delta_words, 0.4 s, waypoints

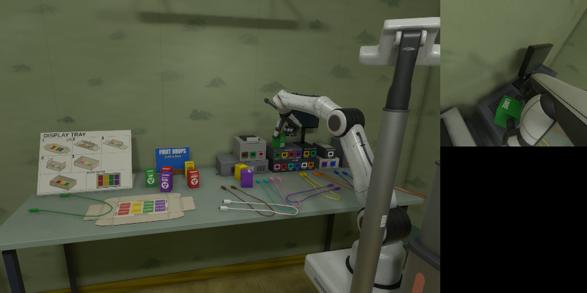R 356 374 1499, -20 95 26, 79 0 62, 27, tips 23 31 157, 24 95 156, 9 64 89, -15 60 80, -31 60 73. Base. Camera 1391, 0 27 96, 100 -1 0

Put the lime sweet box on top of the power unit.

R right 0 tipaway 0 open 2t499499502i500501500m500500500r500500500l501500500 B500500500
